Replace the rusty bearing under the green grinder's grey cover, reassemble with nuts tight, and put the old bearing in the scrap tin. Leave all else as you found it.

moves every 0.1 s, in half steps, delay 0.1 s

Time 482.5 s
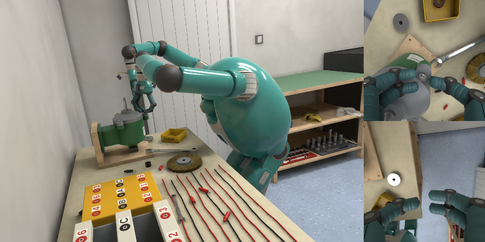C517 R432569604500600500479500598013t500484630i512514631m488514631e469514668 L450576538488599497591510459018t500516630i512477632m488484631e486531472

L503504495514390503500i500508499
L502504498514390503500i500508498m500497502
L504504503514390503500m500499501e504486501
L505502505514390503500
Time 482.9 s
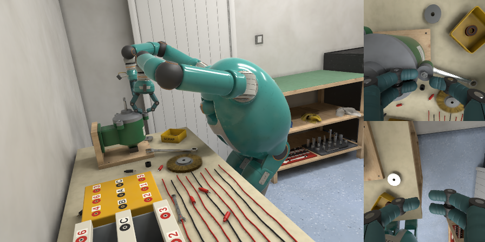C517 R432569604500600500479500598013t500484630i512514631m488514631e469513667 L451577537488599496591513539016t500516630i512484631m488481634e487529471

L505500505514392503500m500503498
L503502505514392503500m500505497
L501500504515394505500e505482503
L501500506513394505500m500503498
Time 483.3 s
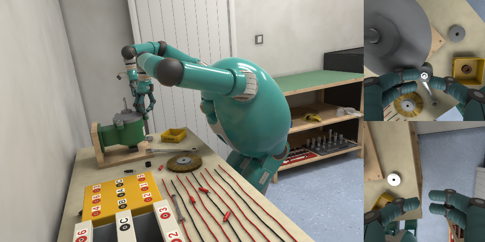C517 R432569604500600500479500598013t500484630i512514631m488514631e469513667 L451577539488599496534508594014t500516630i512486630m488483632e488526472

L499500504514392503500
L497500505514392503500
L497500505514392503500
L497500504513392505500e505482505
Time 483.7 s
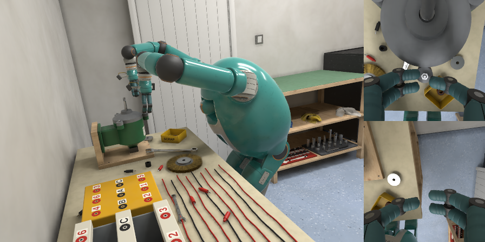C517 R432569604500600500479500598013t500484630i512514631m488514631e469513667 L451577540488599496455498589013t500516630i512486630m488485631e488523473

L497500504513392505500
L495498503514394503500
L493498503514394503500
L494500501513392505500e505484505
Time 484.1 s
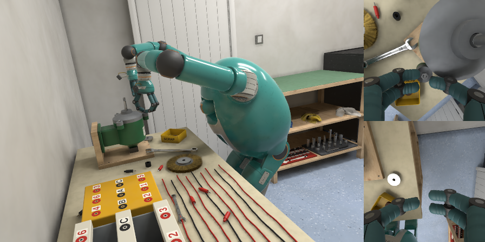C517 R432569604500600500479500598013t500484630i512514631m488514631e469513667 L450577540488599496408490539013t500516630i512486630m488485631e489521474

L496500499513392505500
L496500497514394503500
L496502497514392503500e507482504
L495504495513392505500
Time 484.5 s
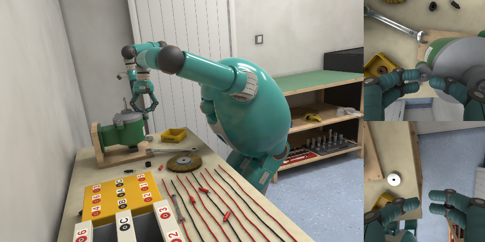C517 R432569604500600500479500598013t500484630i512514631m488514631e469513667 L449577540488599496414488451013t500515629i512486630m488485631e490517476

L497504495513400505500t500497500i500504500m500504500
L499504496510436502500t500496500i500505500m500505500
Lm500505500
Lt500496500i500504501m500505500
